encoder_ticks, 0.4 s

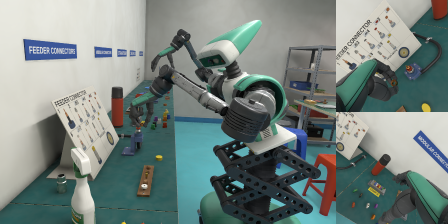R joints 148 81 -73 120 -84 101 -140, 465 -305 988, 0 1 -100, 100 0 0, 96, tips 15 -12 123, 21 106 124, 4 106 125, -13 107 122, -28 104 102. L joints 111 64 -70 125 71 -79 46, 559 170 811, 0 2 -100, -97 25 0, 10, tips 15 -33 124, 24 -59 126, 6 -57 126, -10 -43 56, -22 -42 51. Torso joints 45. Camera 519 1041 1075, -7 -97 -24, -100 6 5
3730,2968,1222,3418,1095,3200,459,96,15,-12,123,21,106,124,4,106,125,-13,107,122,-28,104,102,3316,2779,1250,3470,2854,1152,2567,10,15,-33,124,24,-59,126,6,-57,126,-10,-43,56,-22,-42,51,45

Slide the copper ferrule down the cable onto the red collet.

3732,2967,1223,3418,1096,3202,460,96,15,-12,123,21,106,124,4,106,125,-13,107,122,-28,104,102,3349,2649,1220,3421,2818,1114,2639,0,16,-45,120,22,-52,123,6,-51,124,-10,-43,56,-21,-41,51,45
